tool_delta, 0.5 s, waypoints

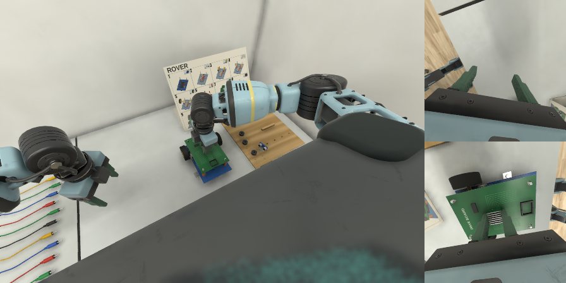R -27 529 356, 1 100 0, 47 0 -88, 27. L -309 460 166, 0 100 1, 1 -1 100, 78. Base. Camera 1371, 0 81 59, 100 0 0

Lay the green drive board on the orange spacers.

R500501502500500500513 L500500500 B500500500
